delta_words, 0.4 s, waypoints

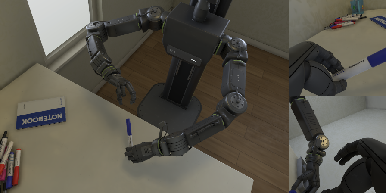R 0 702 506, 24 61 -76, 65 -68 -34, 54, tips 13 6 105, 20 72 105, 6 73 105, -8 34 55, -18 33 50. L 34 831 368, -36 86 36, 87 18 45, 13, tips 12 -30 103, 18 -54 105, 4 -57 106, -11 -52 103, -24 -51 92. Camera 898, 8 79 61, 99 -10 0

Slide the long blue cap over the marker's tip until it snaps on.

R right 0 tipaway 0 open 1t500499500i500500500m500500500r500500500l500500500 L left 22 down 22 away 7 tipnear 16 cw 5 tipright 10 close 13t500492498i499504499m500503499r500502500l500500500
